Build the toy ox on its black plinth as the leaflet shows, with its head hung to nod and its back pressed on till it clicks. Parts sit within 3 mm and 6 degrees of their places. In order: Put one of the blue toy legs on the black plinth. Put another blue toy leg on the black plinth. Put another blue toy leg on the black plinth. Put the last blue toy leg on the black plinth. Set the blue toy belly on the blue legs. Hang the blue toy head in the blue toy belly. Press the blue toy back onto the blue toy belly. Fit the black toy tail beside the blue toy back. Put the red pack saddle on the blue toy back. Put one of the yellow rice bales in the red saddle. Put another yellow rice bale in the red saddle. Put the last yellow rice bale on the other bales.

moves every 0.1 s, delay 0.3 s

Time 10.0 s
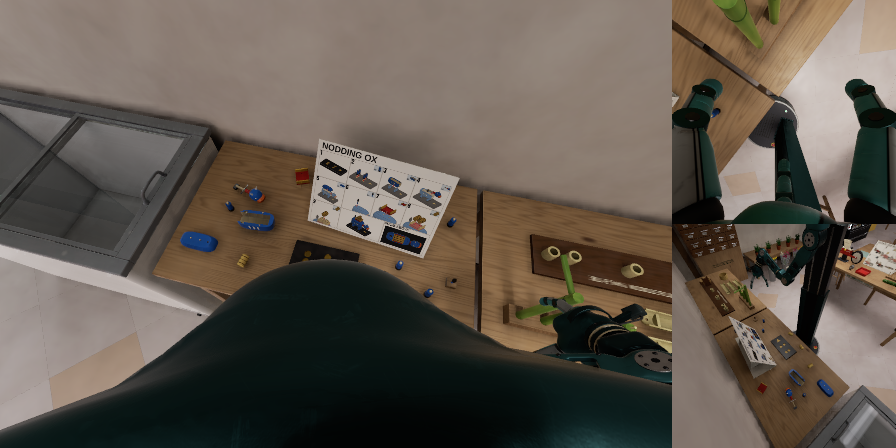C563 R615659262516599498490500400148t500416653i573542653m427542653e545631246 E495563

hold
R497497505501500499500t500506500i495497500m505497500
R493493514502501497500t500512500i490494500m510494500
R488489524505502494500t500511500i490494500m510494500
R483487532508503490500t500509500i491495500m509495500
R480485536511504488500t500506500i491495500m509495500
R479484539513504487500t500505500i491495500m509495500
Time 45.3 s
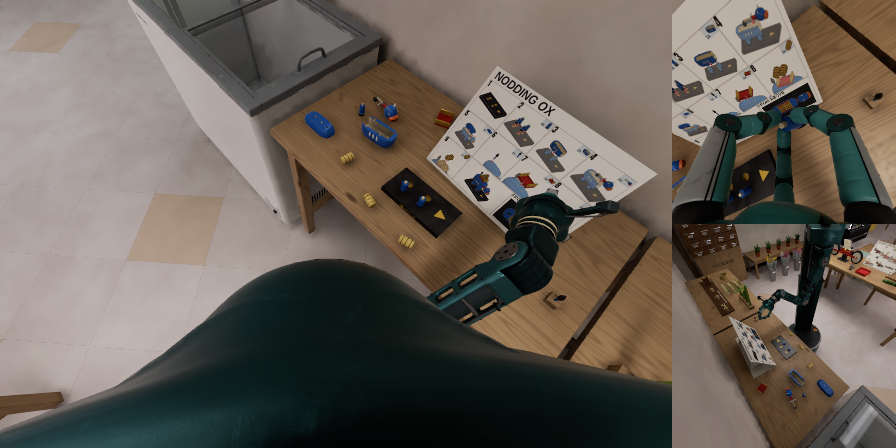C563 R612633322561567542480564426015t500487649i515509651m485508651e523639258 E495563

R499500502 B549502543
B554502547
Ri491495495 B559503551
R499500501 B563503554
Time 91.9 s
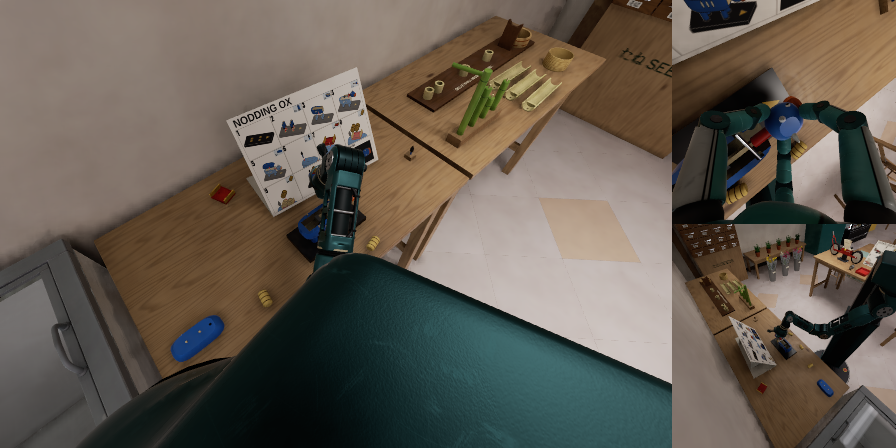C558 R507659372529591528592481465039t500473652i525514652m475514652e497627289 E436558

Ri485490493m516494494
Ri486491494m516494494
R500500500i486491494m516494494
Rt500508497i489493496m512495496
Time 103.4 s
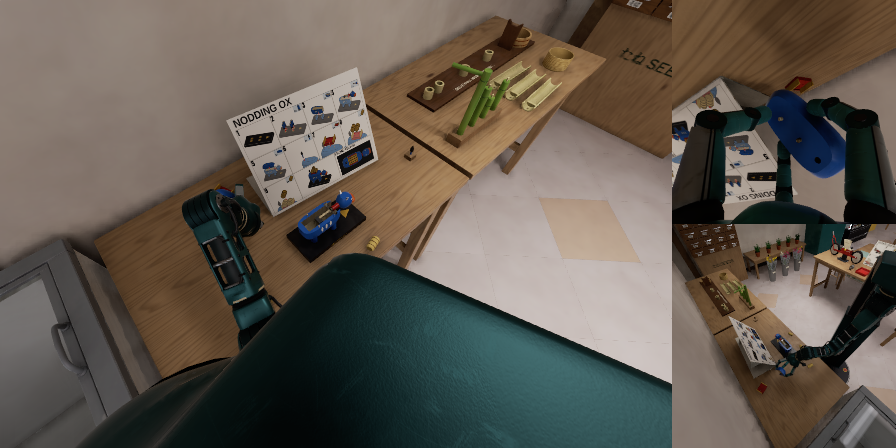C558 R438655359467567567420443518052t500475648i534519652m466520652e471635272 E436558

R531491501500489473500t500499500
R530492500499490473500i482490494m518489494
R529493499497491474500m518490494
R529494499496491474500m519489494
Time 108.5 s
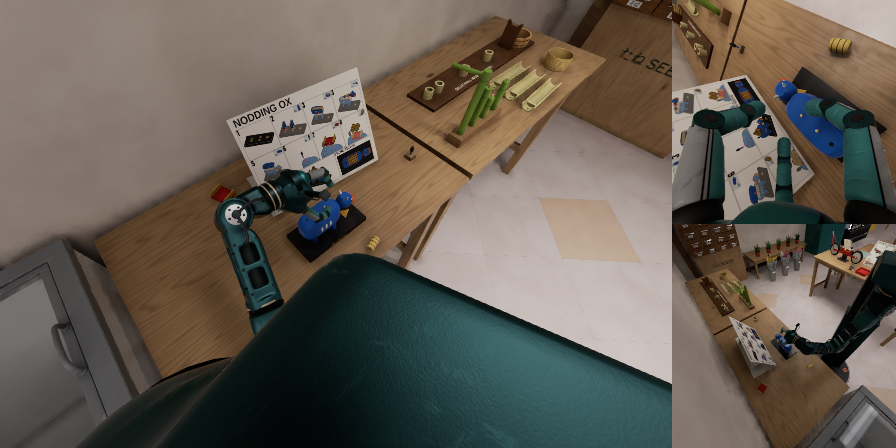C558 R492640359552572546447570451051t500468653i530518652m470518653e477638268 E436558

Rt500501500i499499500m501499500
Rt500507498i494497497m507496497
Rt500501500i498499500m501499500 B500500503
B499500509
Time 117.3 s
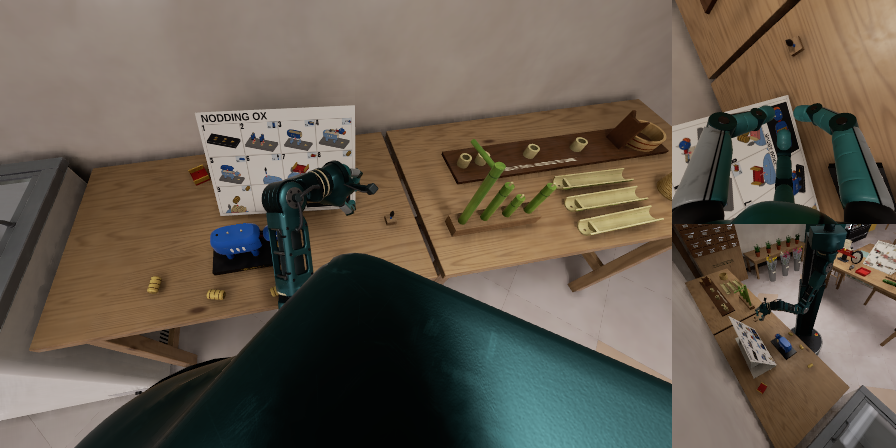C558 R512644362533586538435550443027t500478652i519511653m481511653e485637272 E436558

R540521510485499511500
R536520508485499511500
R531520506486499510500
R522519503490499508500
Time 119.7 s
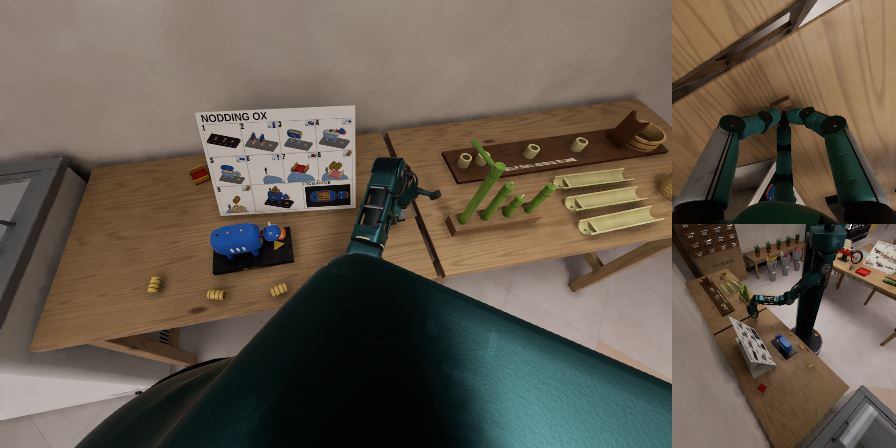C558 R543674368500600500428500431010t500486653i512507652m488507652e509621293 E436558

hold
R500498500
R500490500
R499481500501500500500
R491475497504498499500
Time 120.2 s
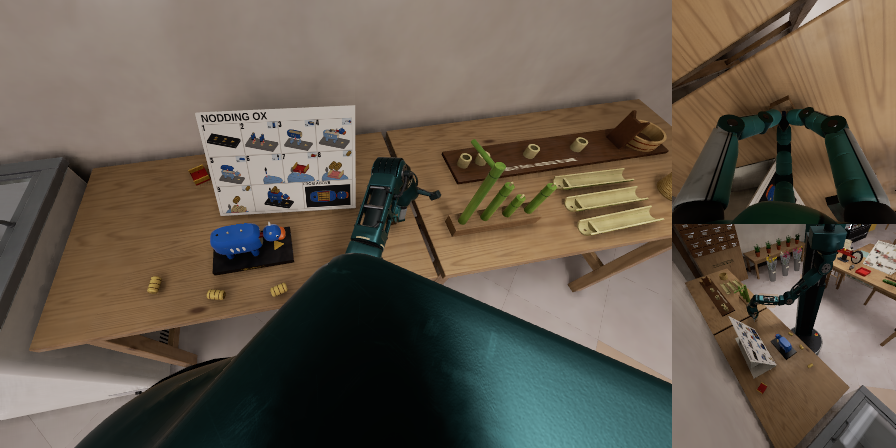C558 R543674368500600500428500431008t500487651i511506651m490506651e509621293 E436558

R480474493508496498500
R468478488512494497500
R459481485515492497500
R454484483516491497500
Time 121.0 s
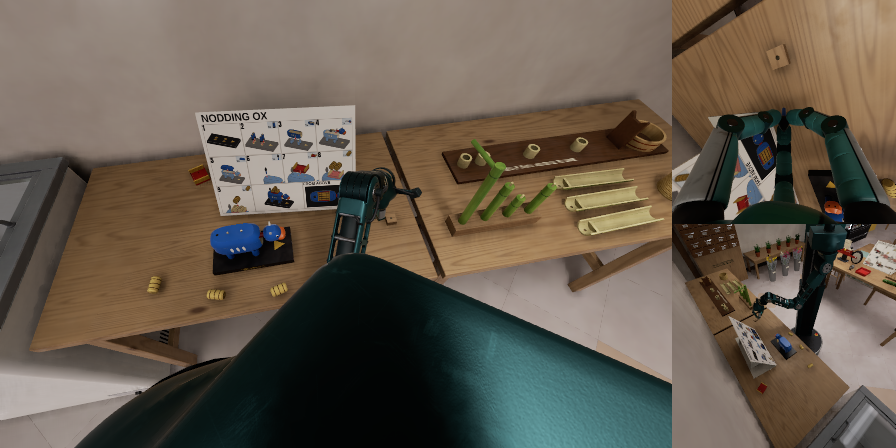C558 R526658363504597524437521425008t500487651i511506651m490506651e499634278 E436558

R449484483507487498500
R449485484504487498500
R448486485502486498500
R448488486499486498500
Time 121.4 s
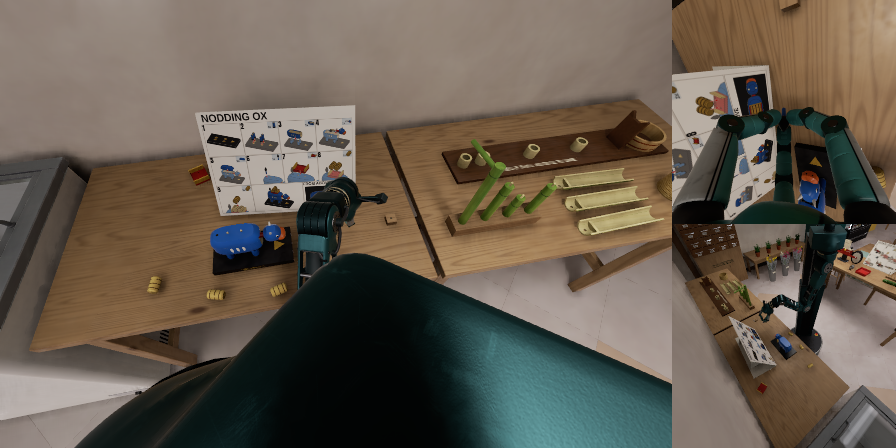C558 R502650355503591542453539421008t500487651i511506651m490506651e491641263 E436558

R447489487497486498500
R447490489495487498500
R446492490493487497500
R445493491490488496500
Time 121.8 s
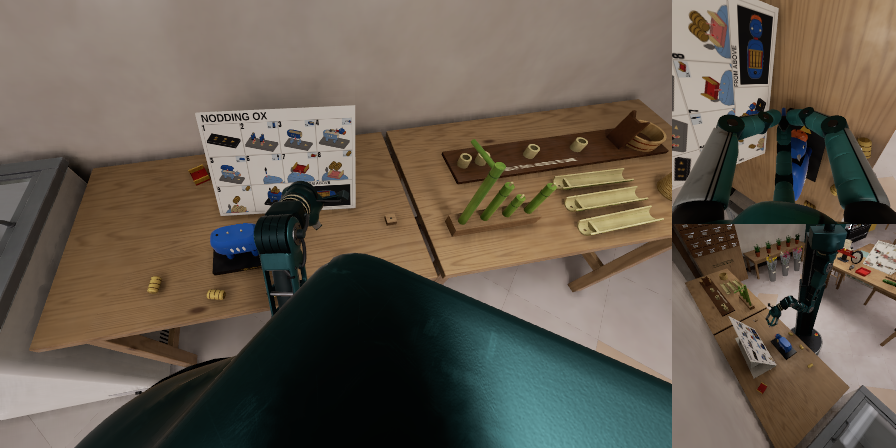C558 R480645348498590544471542414008t500487651i511506651m490506651e487642258 E436558

R445494491487489496500
R446495493485489496500
R446496494484490496500
R447498494484491497500
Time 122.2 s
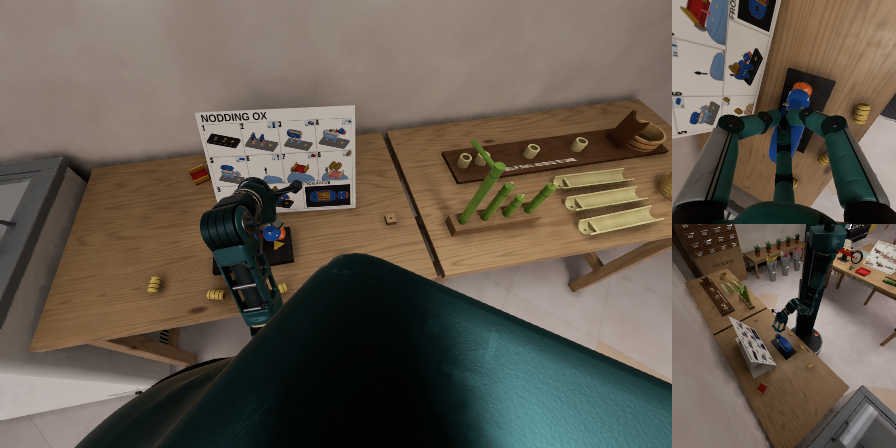C558 R456641344496594533490533406008t500487651i511506651m490506651e478640264 E436558

R452501494485492497500
R465506496488494498500
R480511498493497499500
R492509499497499500500
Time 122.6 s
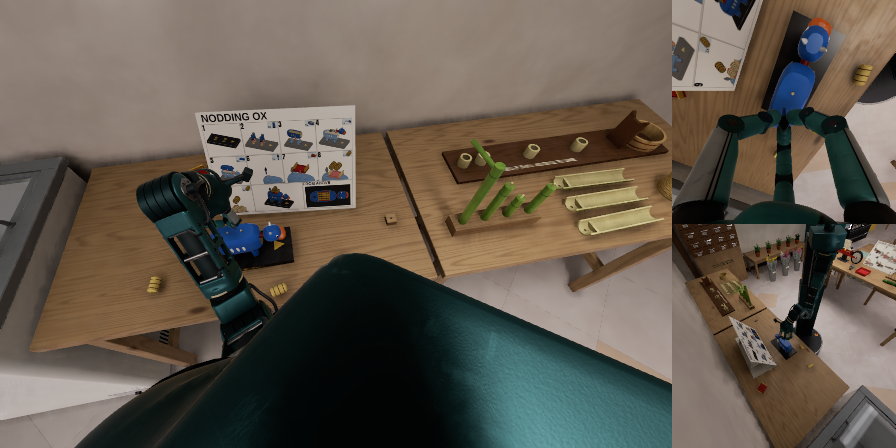C558 R434640340499599510505510401008t500487651i511506651m490506651e464631276 E436558

hold
hold
R502503500
R502506500
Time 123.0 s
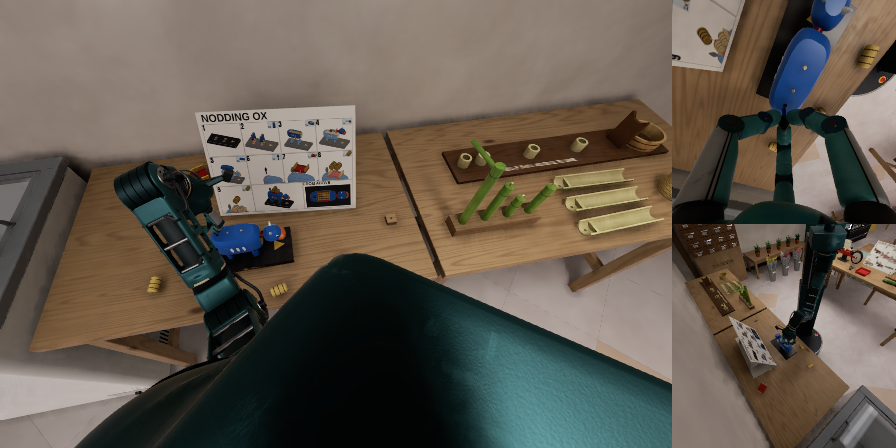C558 R426644339501600501509500400008t500487651i511506651m490506651e458627279 E436558

R501506500
R500506500
R500506500
R500506500
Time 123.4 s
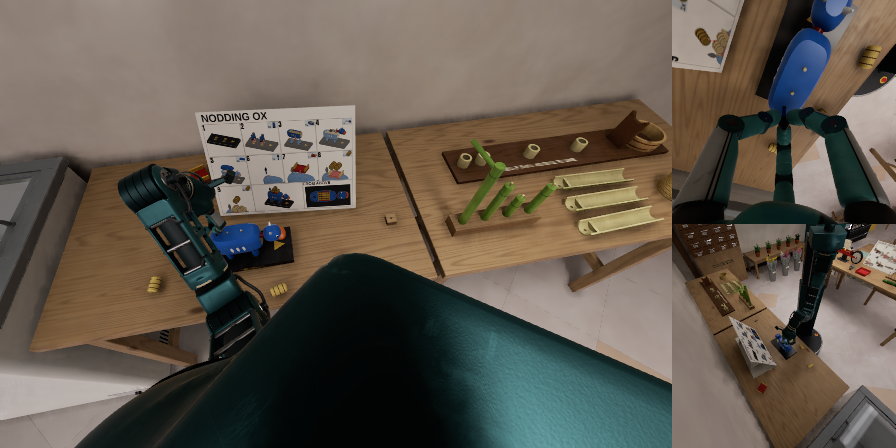C558 R426645339501600501509501400008t500487651i511506651m490506651e459627279 E436558

R500506500
R500505500
R500503500
hold
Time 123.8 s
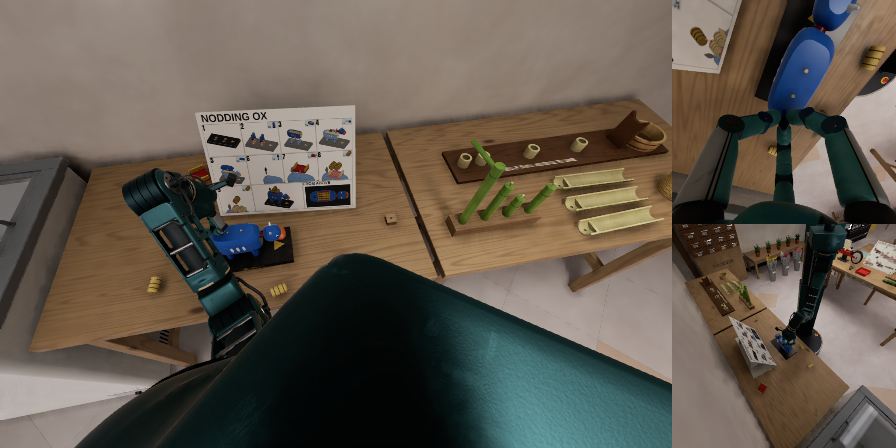C558 R426648339500600501509501400008t500487651i511506651m490506651e460628278 E436558

hold
Rt500503499i496498498m504498498
Rt500501500i499500500m501500500
Rt500499500i501500500m499500500
Rt500498500i501501500m499501500
Rt500498500i502501500m498501500
Rt500497500i502501500m498501500
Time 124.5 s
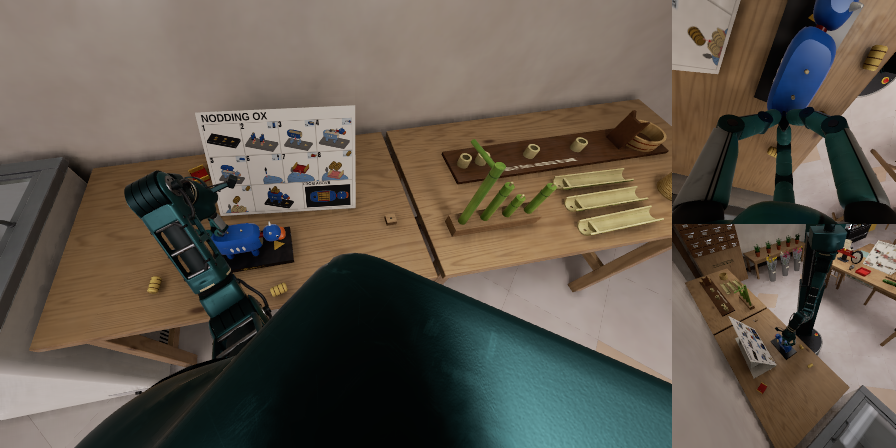C558 R426649339500600501509501400009t500487652i511507652m489506652e460629278 E436558

Ri503502500m497502500
R500499500t500497500i503502500m496502500
Rt500497501i503502501
Rm497501501
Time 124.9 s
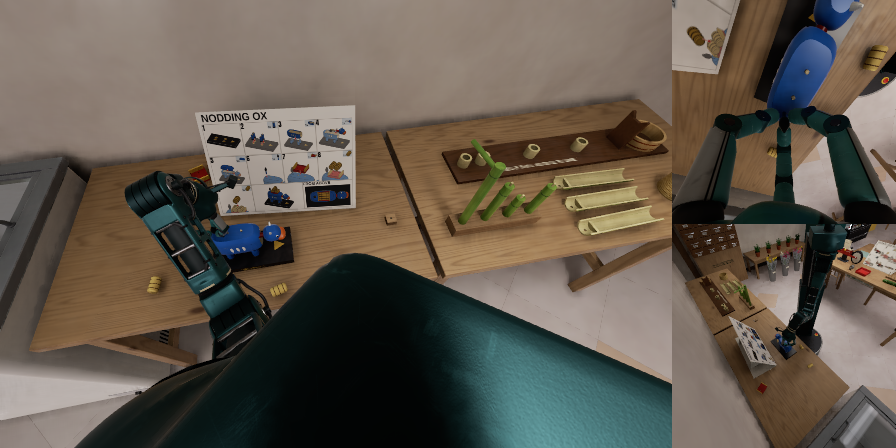C558 R426649339501600501509501400014t500484652i513508652m487508652e460629277 E436558

Ri502501501
Rt500499500
hold
hold
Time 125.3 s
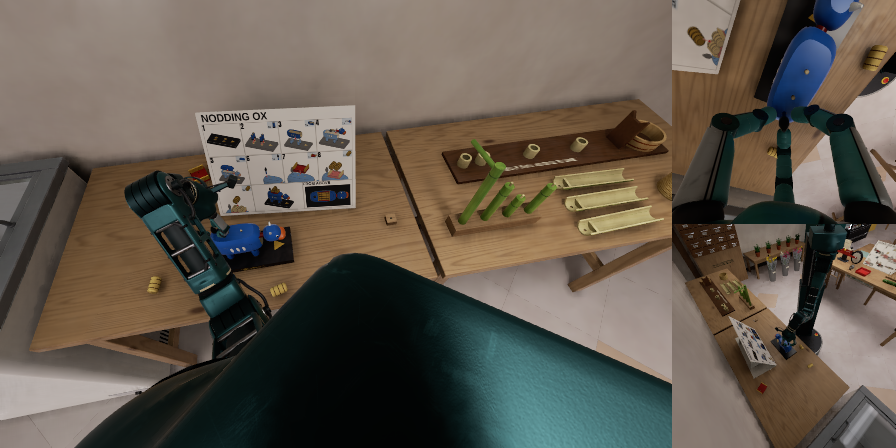C558 R426649339500600501509501400021t500481652i516509652m484509652e460629278 E436558

R500490500
R500480500501500501500t500497500i503501500m497501500
R500473501503500502500t500492500i507504500m493504500
R499473502505500503500t500487500i512507500m488507500
R497478504510500507500t500484500i515508500m485508500
R496486505514501509500t500483500i516509500m484509500
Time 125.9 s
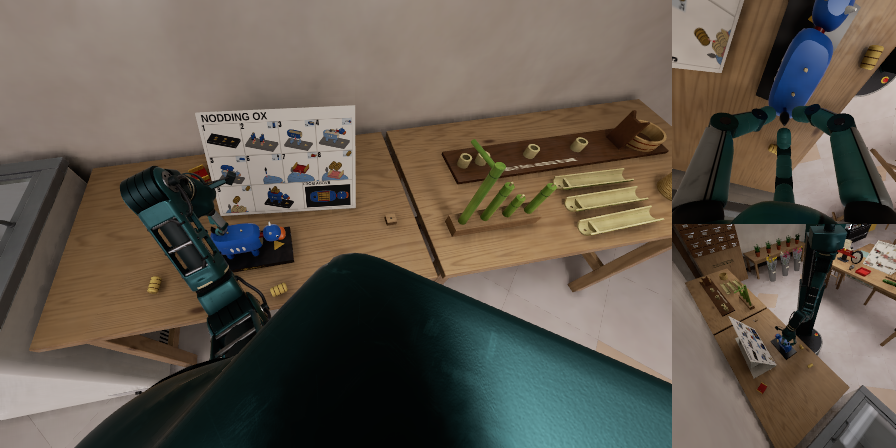C558 R426645339500600502509502400024t500479652i518510653m482510652e459628279 E436558

R496491506516501510500t500482500i516509500m484509500
R496493507516501511500t500487500i512507500m488507500
R495495508516501511500
R494497509516501511500
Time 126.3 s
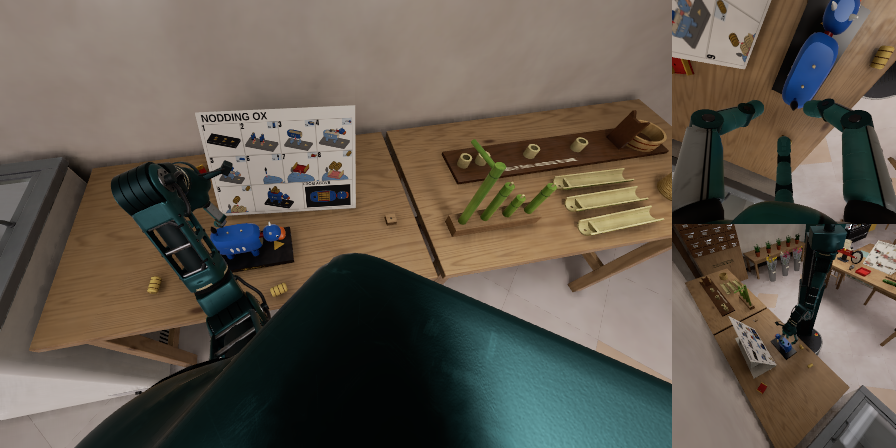C558 R425635341491598515508516402059t500461653i533519653m467519653e460628278 E436558

R493500508516501511500
R494502508516502511500
R495505507516502511500
R496507507515501510500
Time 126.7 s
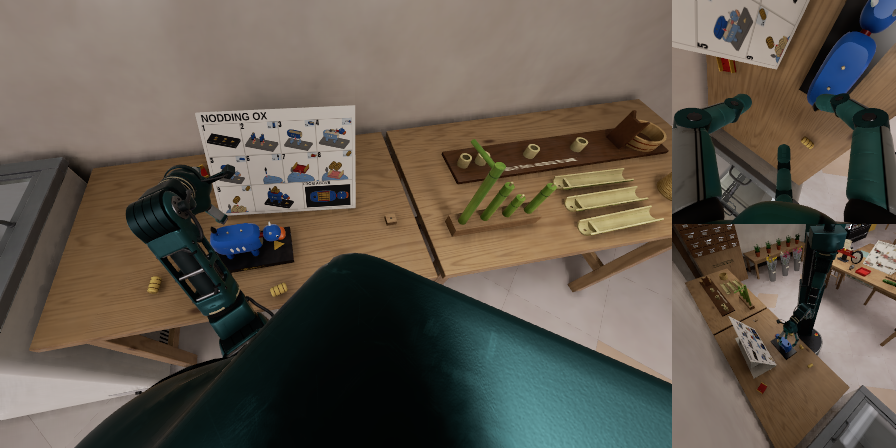C558 R422633345476589538502540408085t500449653i544525653m456525653e465634270 E436558

R496506508511500508500
R495503509508500506500
R496502507
hold
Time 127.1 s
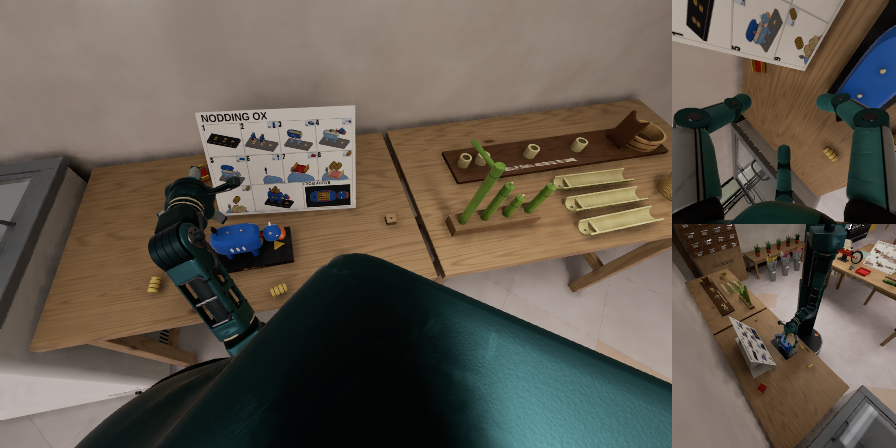C558 R420634349465574557492559420086t500449653i544526653m456526653e472640260 E436558

hold
hold
hold
B505500499
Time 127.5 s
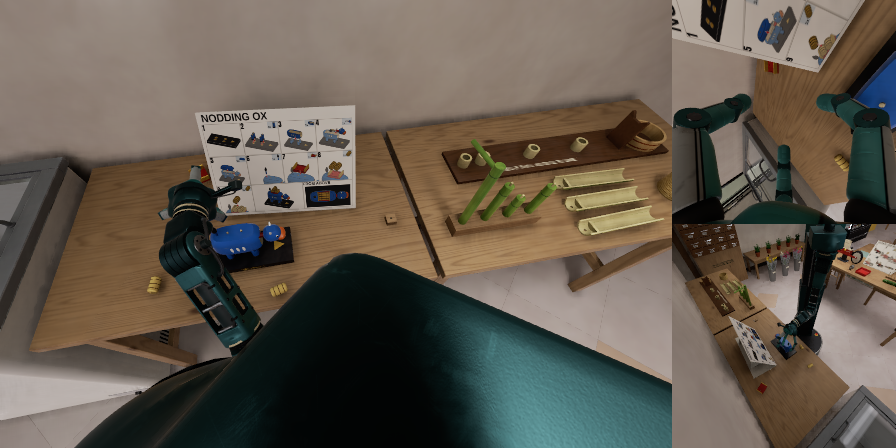C558 R418635352461568562489564424086t500449653i544526653m456526653e474641258 E436558

B515500498
B526500496
B536500494
B545500492
R498501501 B552499491
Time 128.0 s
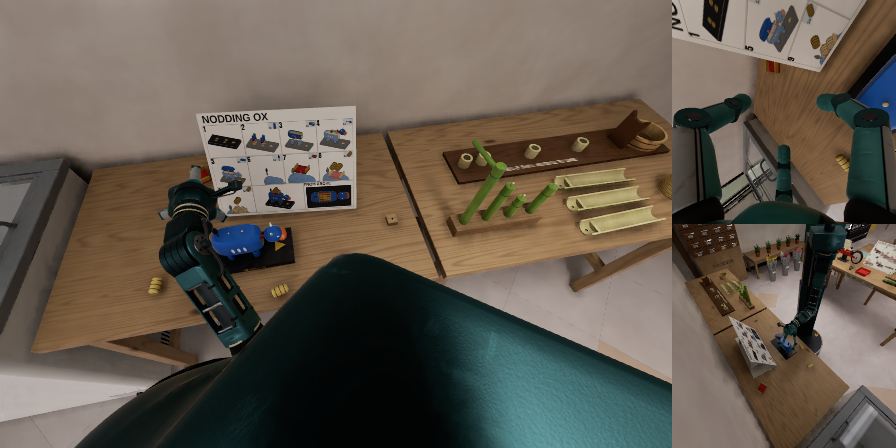C558 R418634352461567562489564424086t500449653i544526653m456526653e472641259 E436558

B559499490
B564499492
B567500492
B569499491
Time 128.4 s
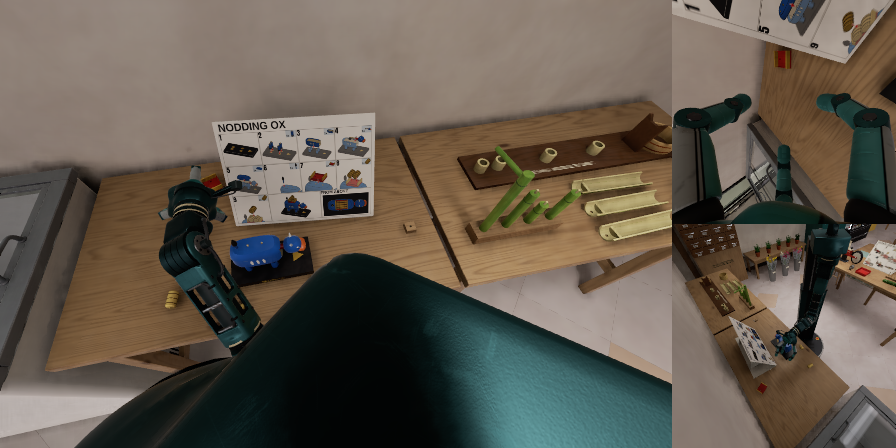C558 R418635352461568562489564424086t500449653i544526653m456526653e471641260 E436558

B568499489
B567499490
B562500492
B557500493
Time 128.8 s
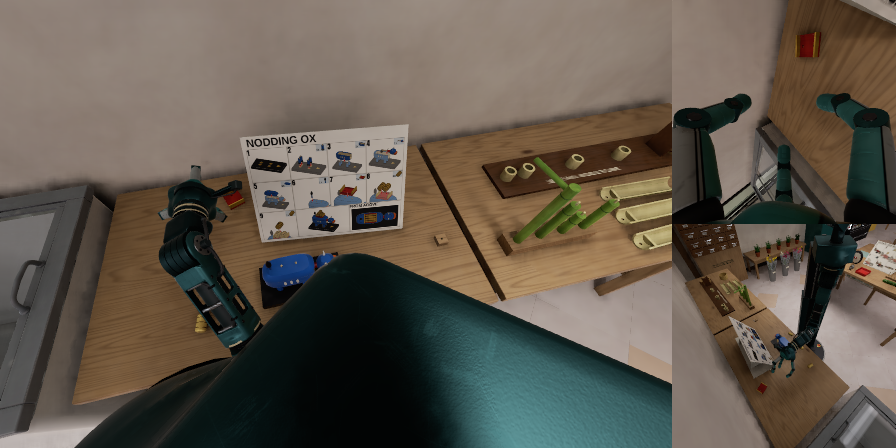C558 R418635352461568562489564424086t500449653i544526653m456526653e474641258 E436558

B550500493
B543500493
B533500494
B523500496
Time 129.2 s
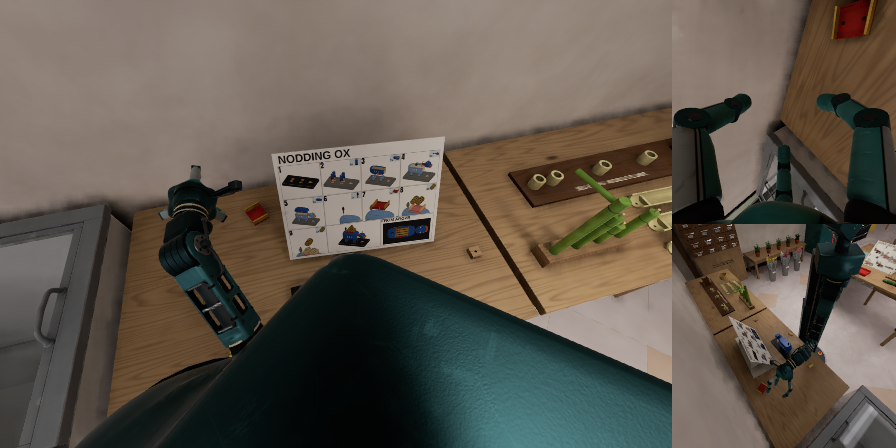C558 R418635352461568562489564424086t500449653i544526653m456526653e474641258 E436558

B512500498
hold
hold
hold
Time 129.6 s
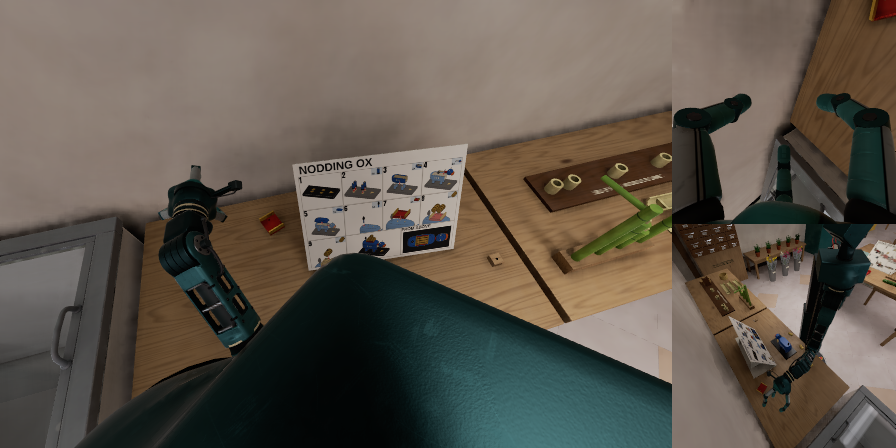C558 R419635352461568562489564424086t500449653i544526653m456526653e474641258 E436558

hold
hold
hold
hold
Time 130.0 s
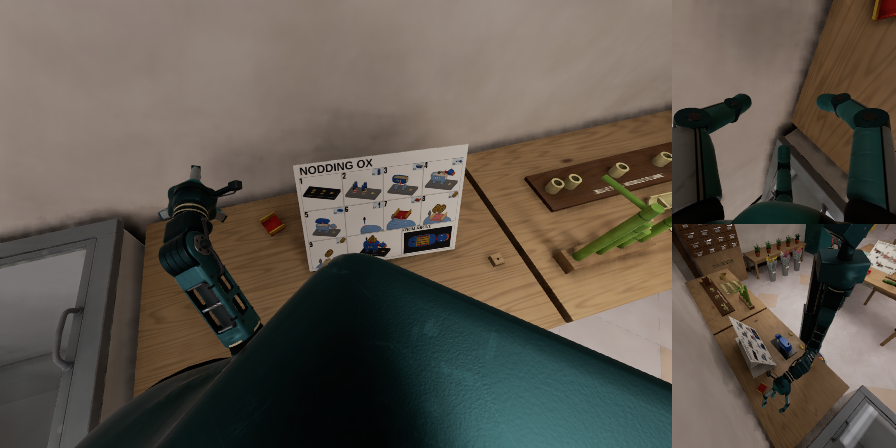C558 R418635352461568562489564424086t500449653i544526653m456526653e473641258 E436558

hold
R504496501499502500500
R508494503498505500500
R514498505496510501500
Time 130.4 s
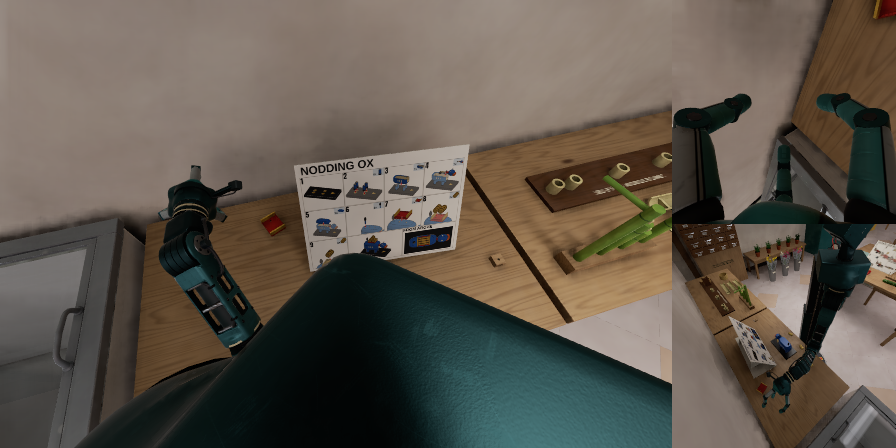C558 R418635352461568562489564424086t500449653i544526653m456526653e474641258 E436558

R520505507495514501500
R524511509494516500500
R527515510495517500500
R528519511495517499500
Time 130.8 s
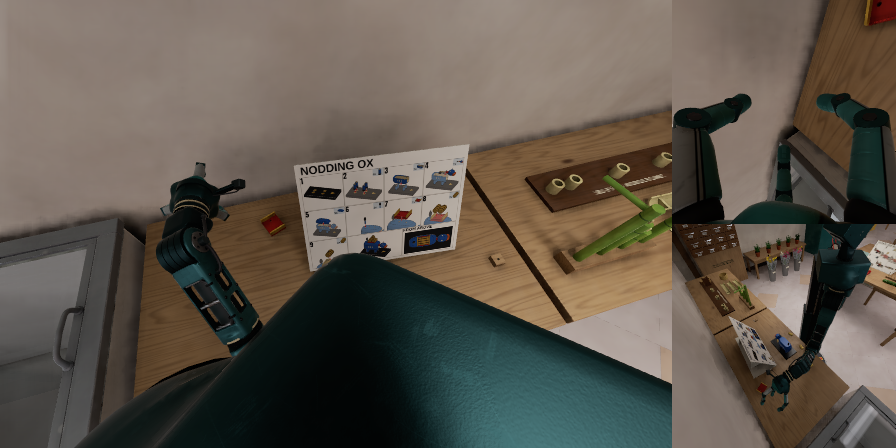C558 R422634353465569563483561423086t500449653i544526653m456526653e473640259 E436558

R528523511496517498500
R527525512496517496500
R525526511497517495500
R522525510497516494500
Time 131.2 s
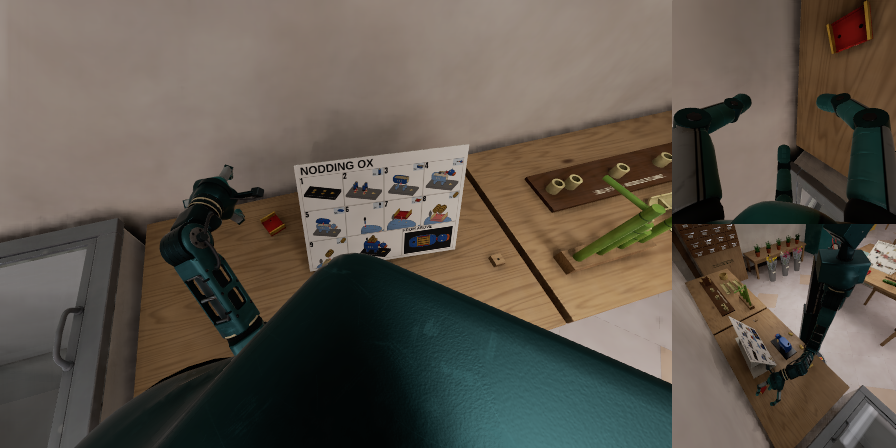C558 R433640357480574564464555425086t500449653i544526653m456526653e472640261 E436558

R518524509498516492500
R514522507498515490500
R510519504498514489500
R507516502498513488500
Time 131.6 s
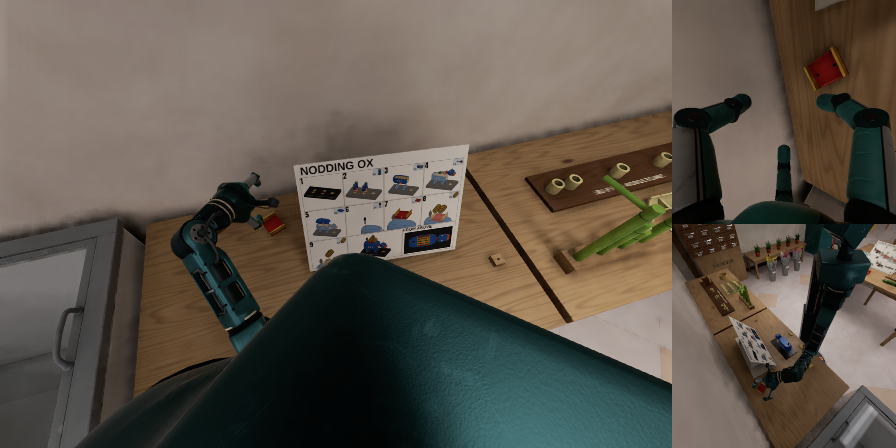C558 R445651362501578562450554433086t500449653i544526653m456526653e471639264 E436558

R505514501498512488500
R504514500498512487500
R503515499499511488500
R502514499500508490500
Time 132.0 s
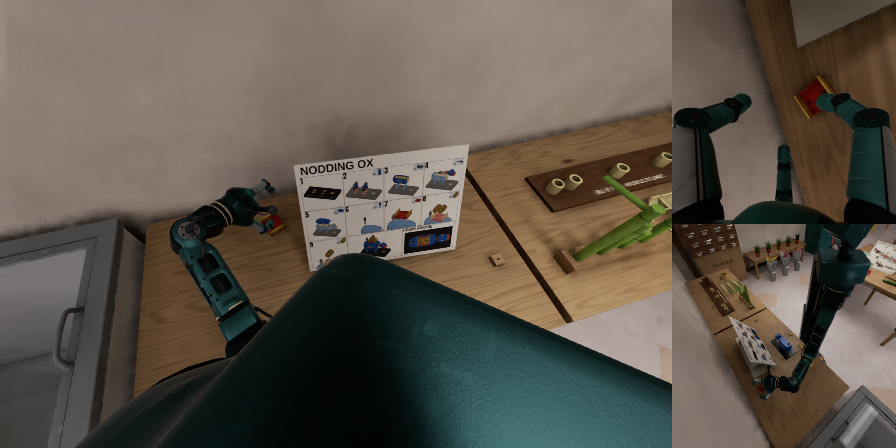C558 R450659364523578558446560441086t500449653i544526653m456526653e466635269 E436558

R501513499500505494500
R501508499499502497500
hold
hold
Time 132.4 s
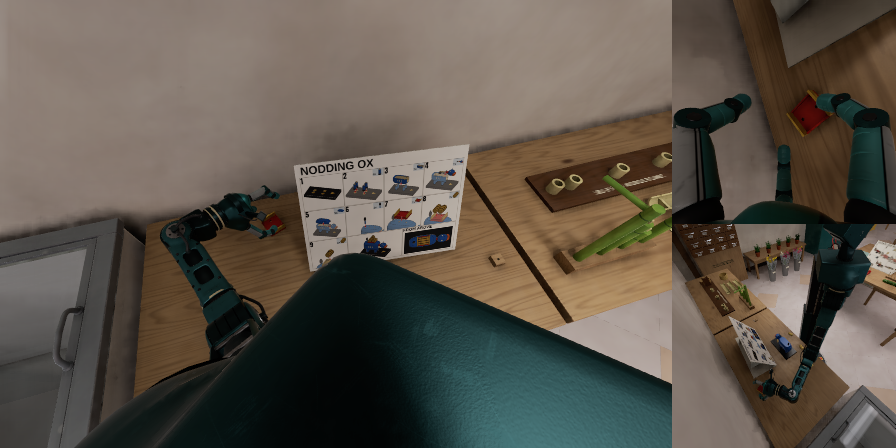C558 R453665364547572551449570450086t500449653i544526653m456526653e459629275 E436558

hold
R500504500
R500509500500501500500
R499514500
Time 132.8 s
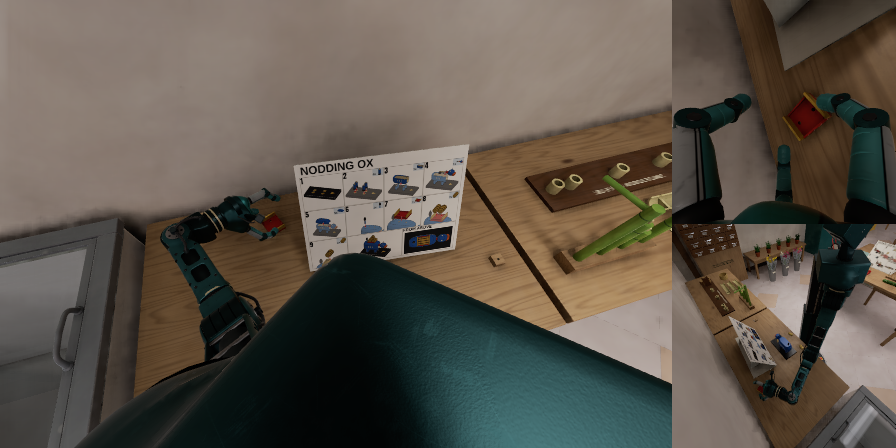C558 R453667363550571550450571450086t500449653i544526653m456526653e457628276 E436558

R499516500t500503500i498499500m502499500
R500516500t500508500i493496500m507496500
R500513500t500512500i490494500m510494500
R500507500t500501500i498499500m502499500
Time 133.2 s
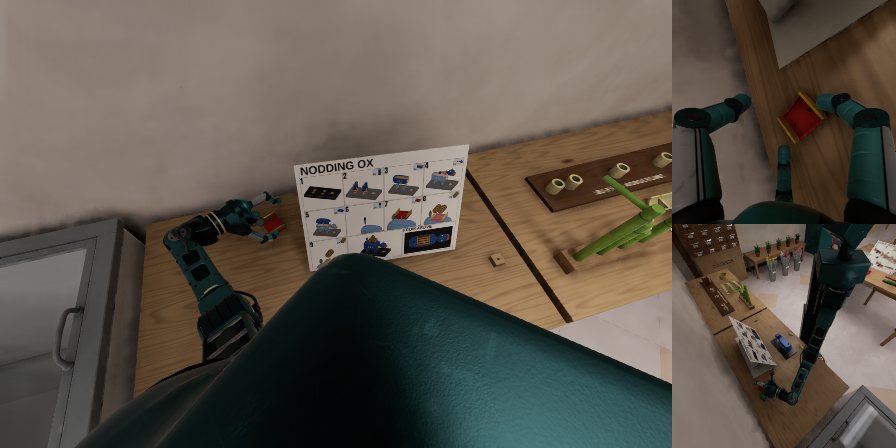C558 R453672363551571549449571451086t500449653i544526653m456526653e456627277 E436558

Rt500505499i493496499m507496499
R500501500t500508498i489494497m511494497
Rt500511498i486492497m514492497
Rm512493497
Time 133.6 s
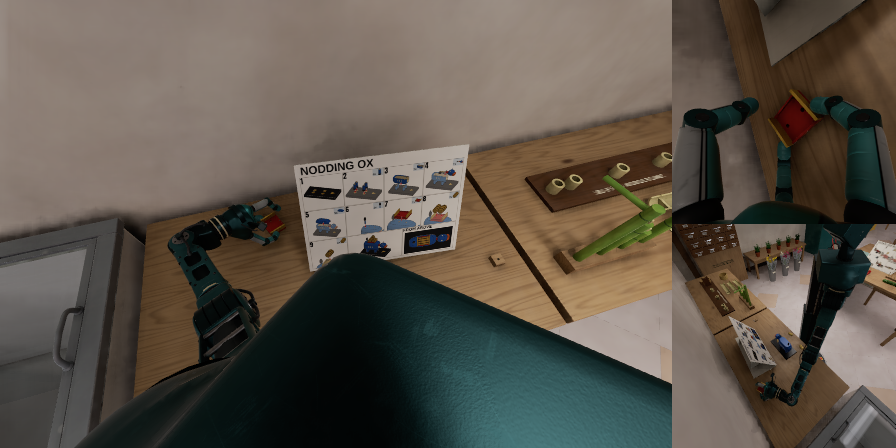C558 R453676363551571549449571451071t500456653i538522653m462522653e455625279 E436558

Ri488493497
hold
hold
hold
R500490500
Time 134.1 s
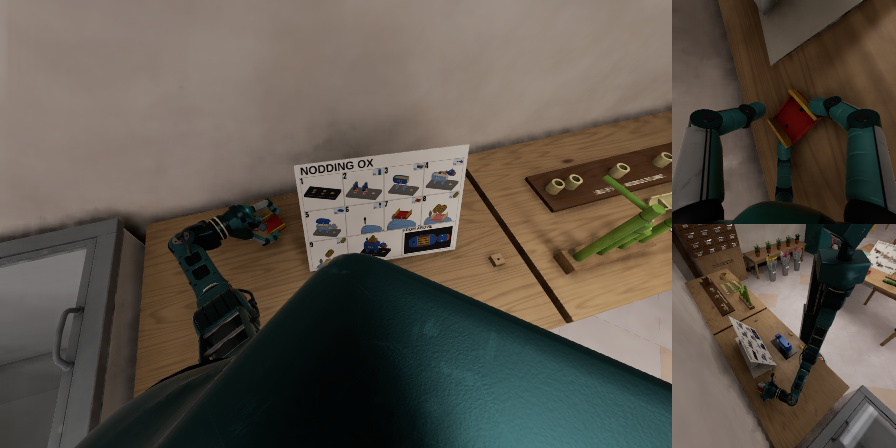C558 R453676363551571549449571451060t500467651i536521652m464521652e455625279 E436558

R498478500501499501500
R490468499503498506500
R480463497505496511500
R472460493505494514500
R468460490505494514500
